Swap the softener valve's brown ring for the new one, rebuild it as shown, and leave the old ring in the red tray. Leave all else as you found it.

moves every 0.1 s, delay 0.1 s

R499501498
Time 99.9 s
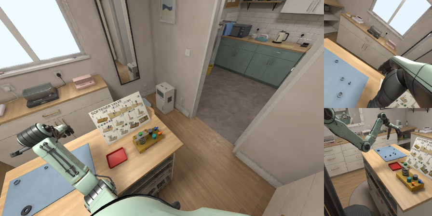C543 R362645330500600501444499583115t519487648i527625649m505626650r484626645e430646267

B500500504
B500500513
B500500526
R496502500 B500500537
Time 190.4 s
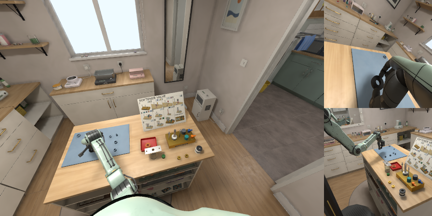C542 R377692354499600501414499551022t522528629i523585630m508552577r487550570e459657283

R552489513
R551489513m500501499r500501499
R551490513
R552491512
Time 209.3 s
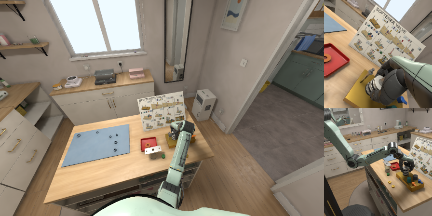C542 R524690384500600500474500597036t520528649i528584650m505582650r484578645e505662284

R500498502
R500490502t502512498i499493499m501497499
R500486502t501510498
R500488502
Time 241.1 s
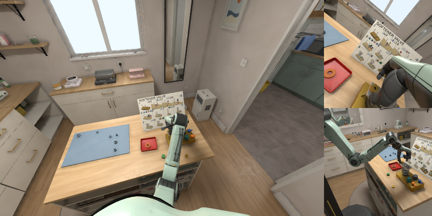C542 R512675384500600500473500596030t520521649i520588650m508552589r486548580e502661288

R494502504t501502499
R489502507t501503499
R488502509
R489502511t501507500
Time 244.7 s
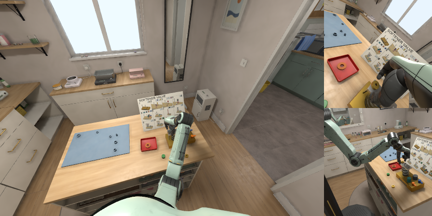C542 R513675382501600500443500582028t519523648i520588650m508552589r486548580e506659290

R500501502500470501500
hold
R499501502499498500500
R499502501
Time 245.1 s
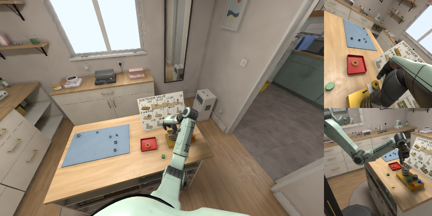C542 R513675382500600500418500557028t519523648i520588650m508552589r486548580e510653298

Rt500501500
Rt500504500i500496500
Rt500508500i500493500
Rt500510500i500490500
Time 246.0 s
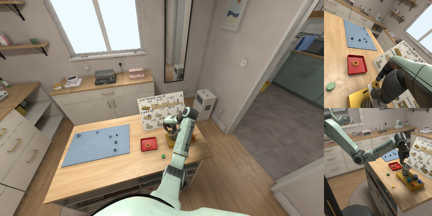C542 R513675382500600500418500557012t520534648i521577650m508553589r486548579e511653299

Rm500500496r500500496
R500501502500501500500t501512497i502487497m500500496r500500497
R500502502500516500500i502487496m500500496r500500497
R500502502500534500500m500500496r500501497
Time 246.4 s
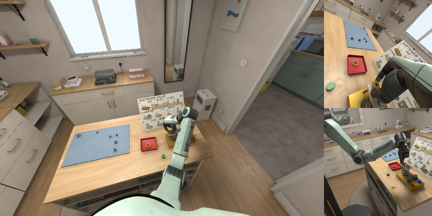C542 R513675382500600500418500558009t520536648i521576650m508552584r486548574e511653299

R500501501500542500500
R500502501500543500500m500500496r500501497
R500502502500542499500
R500502502500541499500m500501497r500501497
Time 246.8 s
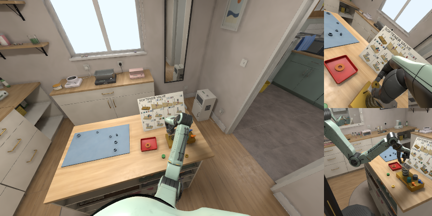C542 R513675382499600499463501593009t519536648i521575650m509552579r486550571e504660288

R500502501501541499500
R500501501500541499500
R500501502500540499500t505513497i501489497m500501499r500501499
R500502502500535499500
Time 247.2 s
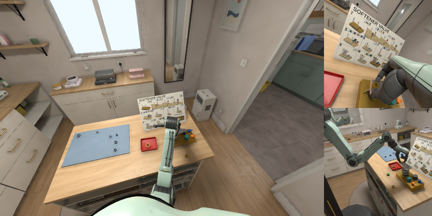C542 R513675381499600500524501597010t517535648i522575650m509553576r486551568e497663283

R499501502500520499500
Rt508513497
hold
Rt510513497
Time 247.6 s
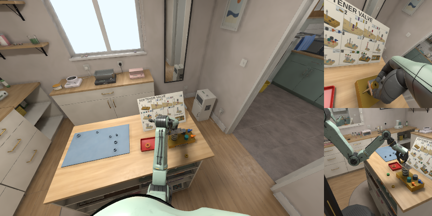C542 R514675381500600500554500584009t515535648i521574649m509554575r486551567e493663284

hold
hold
R498502503500511501500
R498502503500520501500
R497502504500514500500
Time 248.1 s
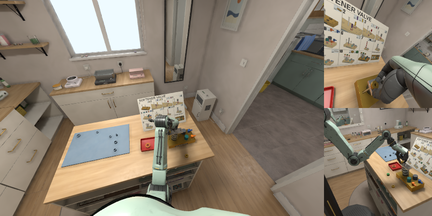C542 R514675381500600500560500580010t516535648i521574649m509554575r486551567e493663284

Rt511513497i501491498
hold
hold
R497502504
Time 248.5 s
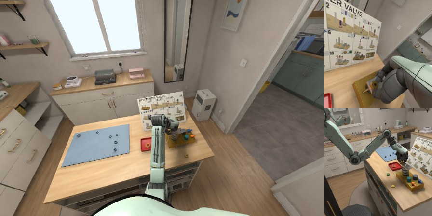C541 R514675381500600500570500572010t518535648i521574650m509554575r486551567e492662286

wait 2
Rt504507499i500495499
R497503505t499500500i500499500
Rt500499500i500501500
R498500503
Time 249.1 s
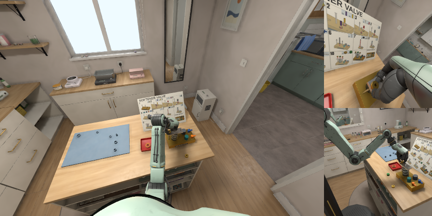C542 R514675381500600500570500572012t518533649i521575650m509554575r486551567e492662286

R499491502499498500500t502500500i500501500
R502482499499496500500t501500500
R513481489500493501500t500496500i499505500m500500502r500499502
R525488478500490501500t500492500i499509500r500498506
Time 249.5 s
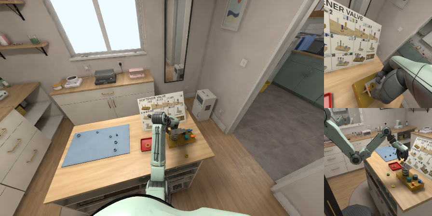C542 R515669380500600500566500575013t519533649i521576650m509554575r486551567e492661287

R533503470500487500500t500494500i499509500m500500506r500497508
R535517468499486500500m500498509r500498508
R534526469499487500500m499498509r500500506
R532532471500487500500m499500507r500500504
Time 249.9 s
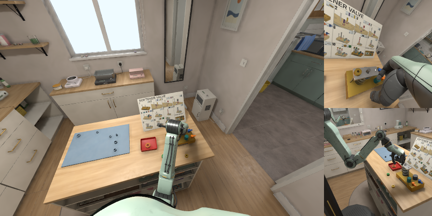C542 R529671367500600500550500586024t519526649i520586650m509552584r486548577e498665277

R529538473500486500500m500500503
R526542476500486500500m500501502
R521545480500487500500t501500500
R517546485500488500500m500500501
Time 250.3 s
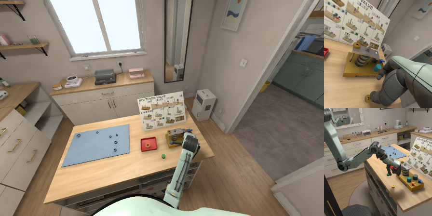C542 R542688355500600500531500595025t519526649i520587650m508552588r486548579e499669262

R510540491500491500500m500500501
R504529497500494499500
R501516500500497499500
R500506501500499500500
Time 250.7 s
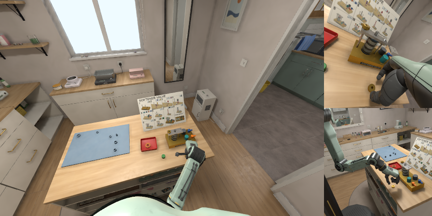C542 R546702351500600500518500598025t520526649i520587650m508552589r486548579e498670256

hold
hold
hold
R499509501
R499517501
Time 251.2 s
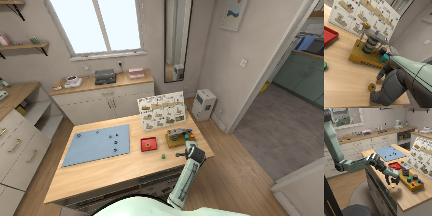C542 R546703351500600500518500598025t520526649i520587650m508552589r486548579e498670255

R500518501
R500515501
R500510501
hold
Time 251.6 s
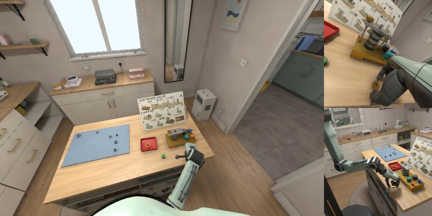C542 R546709351500600500518500598025t520526649i520587650m508552589r486548579e497670254

hold
Rt500502500i500497500
Rt500505500i500494500
Rt500508500i501490500
Rt500510500i501493500
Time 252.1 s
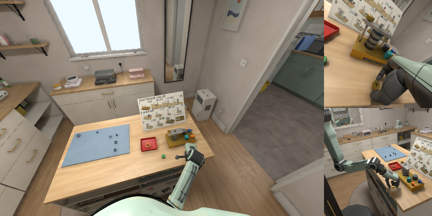C542 R546709351500600500518500598020t520529649i520583650m508552589r486548579e497670254

Rt500504500i501493500
Rt500504500i501495500
Rt500501499i500495499
R499503501t500507498i501491497m500500498r500501498
Rt501512497i502487496m500500496r500500496
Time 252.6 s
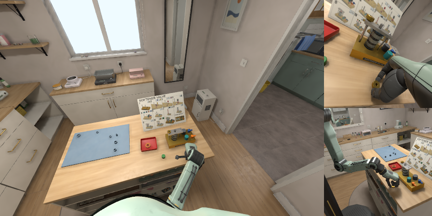C542 R546709351500600500518500598011t520535649i521577651m508552589r486548579e497670254

Rt501514496i502487496
Rt501515496i502487496m500500496r500500497
Rm500500496r500500497
R499501502m500500496r500500497
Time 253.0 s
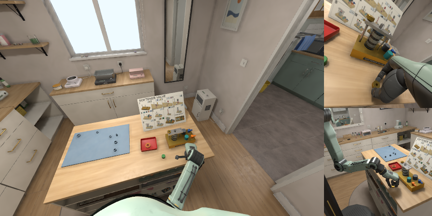C542 R546710351500600500518500598009t519536648i521576650m508553584r486549575e497670254

R499495502500497500500m500500496r500501497
R500487502500494500500t502514496m500500496r500501497
R500480504500489500500
R498475507500484500500m500500497r500501497
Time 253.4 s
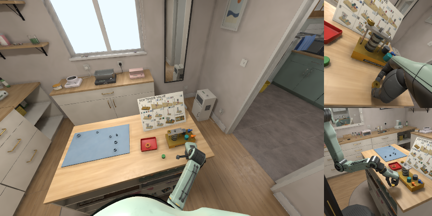C542 R546705351500600500511500599009t519536648i521576650m508553579r486549571e498670255

R498474510499483500500
R498474513499482500500m500501498r500501498
R496475515500482501500
R496475516500482501500
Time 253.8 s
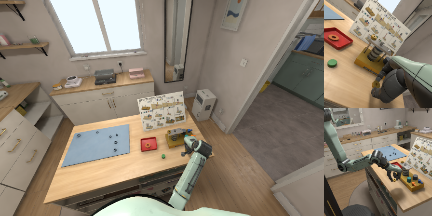C542 R545693355501600500484500599009t520536648i521576650m508553576r486551568e504668263

R496477517499482501500
R495478519499482501500
R495479520500482500500
R495480521500482500500
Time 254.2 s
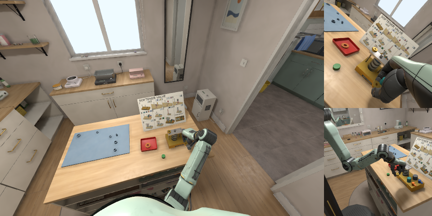C542 R542683363500600500457500590009t520536648i521576650m508554576r486551568e512664276

R494481522500482501500
R493481524500482501500
R494483524499483501500
R494485525500483500500
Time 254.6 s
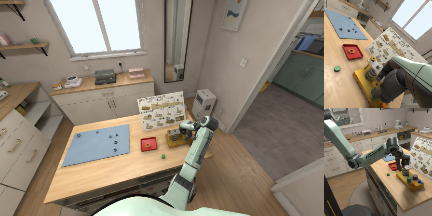C542 R540674372500600500434500575009t520536648i521576650m508554576r486551568e519656290

R493487526500482500500
R493489527500483500500
R493494525500485501500
R494500521500487501500
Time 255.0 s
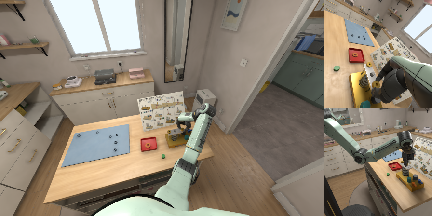C542 R536668383500600500416501555009t520536648i521576650m508554576r486551568e523646304

R496506515500490500500
R498509509501493500500
R500507504501496500500
hold
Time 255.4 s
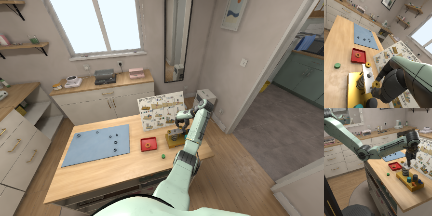C542 R535670387500600499409500542009t520536648i521576650m508554576r486551568e524640311

hold
hold
hold
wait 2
R500507502
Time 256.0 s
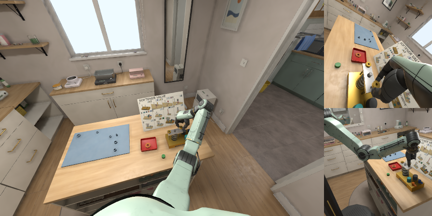C542 R535670387500600500409500542009t520536648i521576650m508554576r486551568e525639311

R500513501
R500513501
R500509502500503500500
R500505502500519500500
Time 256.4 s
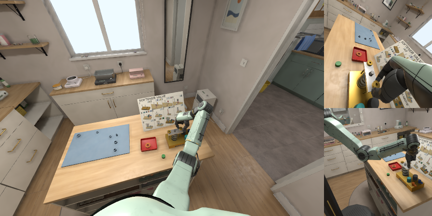C542 R535673387500600500409500542009t520536648i521576650m508554576r486551568e524640310

R500503501500535500500
R500503501500542500500
R500503501500543500500
R500503501500542500500
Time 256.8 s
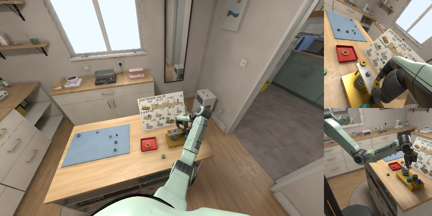C542 R535674388500600500436500576009t519537648i521576650m508554576r486551568e519649301

R499503501500542499500
R499501501500535499500t503513497r500501499
R499499501500519499500
R500498501
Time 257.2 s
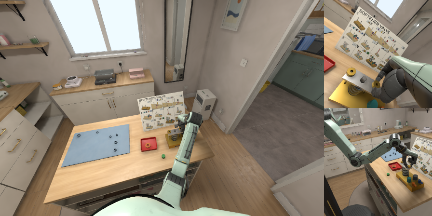C542 R535674387500600500490500599009t519537648i521576650m508554576r486551567e511657292

hold
hold
R499499501
hold
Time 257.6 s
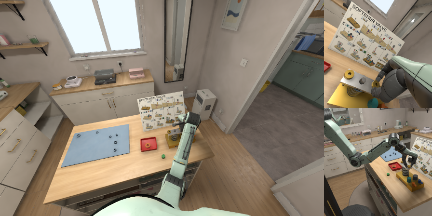C542 R535674387500600499495501600009t520537648i521576650m508554576r486552567e510658291

R499500502t501508498i501491498
R499501504t500501500i500499500
R498502505t501500500i500501500
Rt500501500
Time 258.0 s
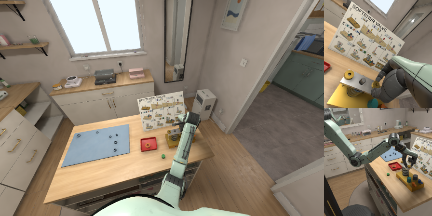C542 R535674388500600500495500600012t520534649i521576650m508554576r486552567e510658292

R499503505t501501499i500502500
R499503510t501501499i500502500
R499503513t501499499i499505500
Rt501498499i499507500m500499505r500498505
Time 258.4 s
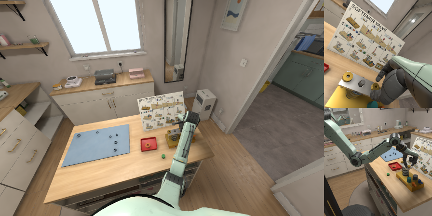C541 R535674390500600499495501600021t519526649i521579650m508554576r486552567e510657293

Rt501499499i499509500m500500507r500498506
Rt501501499m500500507r500499508
Rm500500507r500499507
Rt501504499m500499506r500499506
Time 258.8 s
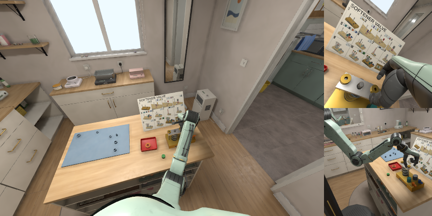C542 R535674391501600500495500600031t519520649i520588650m508553584r486550575e510656294

Rt501505499
hold
Rt501506500m500500501
R496502504
R489503508t501507500
